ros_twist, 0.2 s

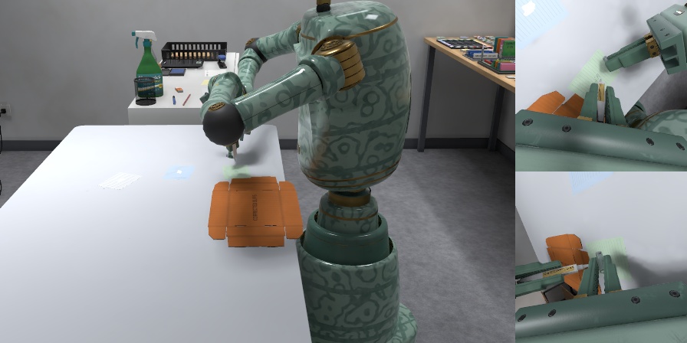R 351 -67 806, 15 71 -69, 3 -70 -71, 10. L 349 -3 853, -7 -41 -91, -80 -51 29, 12. Base. Camera 307 1592 1405, -2 -93 -37, -100 2 0

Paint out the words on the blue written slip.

right_twist: {linear: {x: 0.000, y: 0.000, z: -0.011}, angular: {x: 0.00, y: 0.00, z: 0.00}}
right_gripper: {position: 0.000}
left_twist: {linear: {x: 0.000, y: 0.000, z: 0.000}, angular: {x: 0.00, y: 0.00, z: 0.00}}
left_gripper: {position: 0.000}
cmd_vel: {linear: {x: 0.000, y: 0.000}, angular: {z: 0.00}}
